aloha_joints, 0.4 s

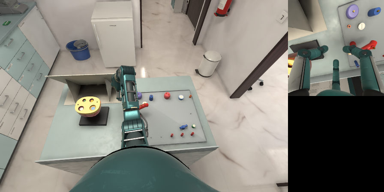R joints -4 35 76 25 -79 143, 611 84 1039, 0 0 -100, -73 -68 0, 46, tips 0 -33 153, 26 15 152, -26 15 153. Torso joints 837. Base. Head -5 54. Camera 102 -6 1722, 58 -5 -81, -9 -100 0
[-0.072, 0.608, 1.319, 0.429, -1.370, 2.499, 0.31, 0.000, -0.033, 0.153, 0.026, 0.015, 0.152, -0.026, 0.015, 0.153, 0.837, 0.000, 0.000, 0.000, -0.086, 0.951]

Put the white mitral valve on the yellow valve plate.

[-0.011, 0.551, 1.288, 0.291, -1.200, 2.701, 0.19, 0.000, -0.026, 0.152, 0.020, 0.012, 0.151, -0.020, 0.011, 0.151, 0.837, 0.000, 0.000, 0.000, -0.083, 0.951]
